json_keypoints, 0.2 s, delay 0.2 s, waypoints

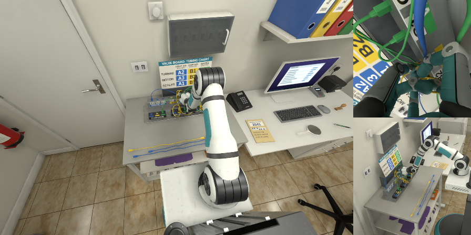R 796 -43 961, 92 -1 -39, -4 99 -11, 14, tips 0 -2 144, 26 -8 108, 16 21 108, -3 16 146, 20 7 93. Base. Camera 15 172 1732, 58 -12 -81, -20 -98 0
{"arm": {"points": [686.1, -41.9, 1008.6, 797.0, -59.9, 963.0, 795.8, -26.1, 959.4], "thumb": [0.0, -1.9, 143.9], "index": [25.8, -8.5, 108.2], "middle": [16.1, 21.4, 107.8], "ring": [-3.4, 15.8, 146.4], "little": [20.5, 6.9, 92.6]}, "base": [0.0, 0.0, 0.000]}

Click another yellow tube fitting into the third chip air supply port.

{"arm": {"points": [685.2, -36.4, 1004.0, 795.1, -58.6, 958.3, 795.4, -26.0, 954.9], "thumb": [0.0, 15.3, 130.2], "index": [26.0, -8.2, 108.5], "middle": [16.1, 21.5, 107.7], "ring": [1.3, -1.4, 137.6], "little": [19.9, 6.5, 93.7]}, "base": [-0.1, 0.1, 0.000]}
